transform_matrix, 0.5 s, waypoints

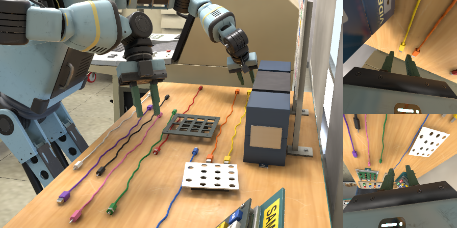R 447 -415 178, 29 -41 -86, 82 57 0, 32. L 614 378 62, 21 50 -84, -97 0 -24, 32. Base. Camera 755 -1400 528, -23 92 -33, 97 25 0
right matrix: -0.494 0.820 0.290 0.447 0.709 0.573 -0.412 -0.415 -0.504 0.001 -0.864 0.178; gripper: 0.032
left matrix: 0.123 -0.971 0.208 0.614 -0.865 -0.002 0.501 0.378 -0.486 -0.241 -0.840 0.062; gripper: 0.032
base: 0.000 0.000 0.000

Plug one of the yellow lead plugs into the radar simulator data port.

right matrix: -0.494 0.820 0.290 0.447 0.709 0.573 -0.412 -0.415 -0.504 0.002 -0.864 0.178
left matrix: 0.119 -0.970 0.212 0.615 -0.866 0.004 0.501 0.380 -0.486 -0.243 -0.839 0.056; gripper: 0.029
base: -0.001 0.000 0.000
